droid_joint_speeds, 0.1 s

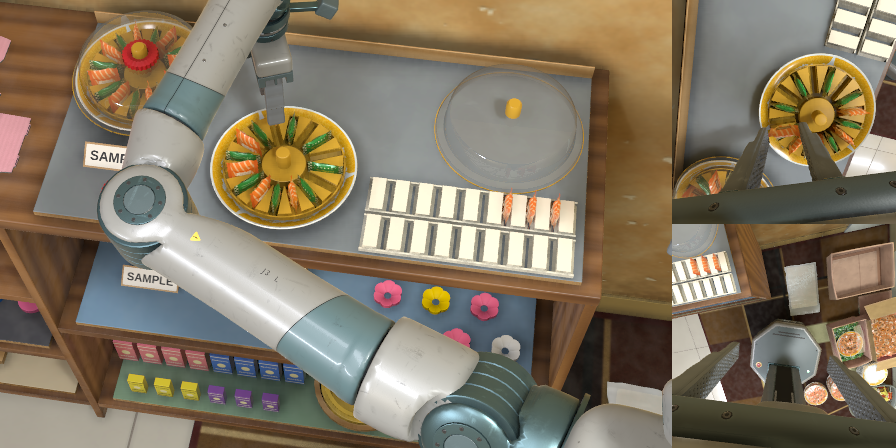R joints 114 5 -67 110 -59 103 -66, 356 64 1145, 0 0 -100, 0 -100 0, 128. L joints -29 91 39 87 90 -100 -50, 442 716 942, 0 0 -100, -75 -67 0, 44. Torso joints 609. Base. Camera -352 167 2213, 44 25 -86, 47 -88 -1

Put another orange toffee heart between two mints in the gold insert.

[0.00, 0.00, 0.00, 0.00, 0.00, 0.00, 0.00, 0.00, -0.12, -0.07, -0.13, 0.05, -0.04, 0.25, 0.01, 0.68, -0.001, 0.000, 0.000, 0.00]
